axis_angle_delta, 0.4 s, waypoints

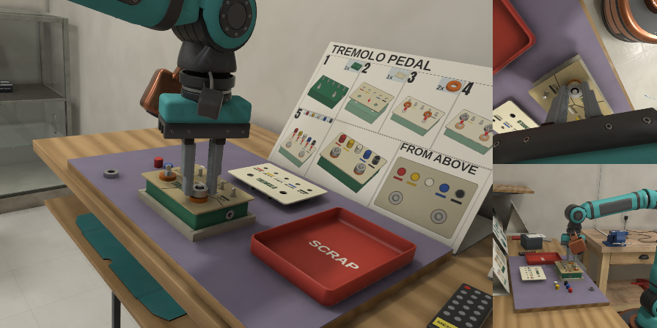R 600 103 81, 0 0 -100, -98 18 0, 22. Camera 354 -377 312, 52 78 -34, 85 -52 11

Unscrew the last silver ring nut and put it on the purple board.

position: 0.0 0.0 0.1; rotation: 0.00 0.00 1.00 58.4; gripper: 0.0
